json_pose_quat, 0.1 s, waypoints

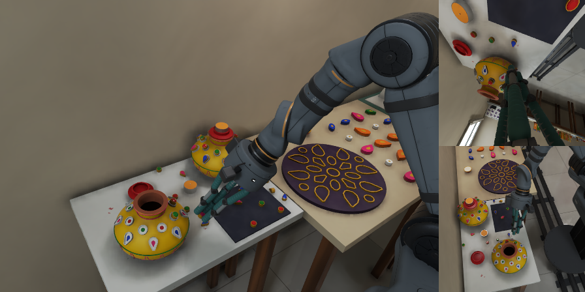R 501 49 846, 26 48 -84, -47 -69 -54, 14. Base. Camera 69 353 1426, 64 -49 -59, -56 -82 7
{"arm": {"position": [0.501, 0.049, 0.846], "rotation": [0.279, -0.918, 0.275, -0.057], "gripper": 0.014}, "base": [0.000, 0.000, 0.000]}

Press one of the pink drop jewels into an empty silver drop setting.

{"arm": {"position": [0.511, 0.056, 0.861], "rotation": [0.372, -0.902, 0.207, -0.074], "gripper": 0.000}}
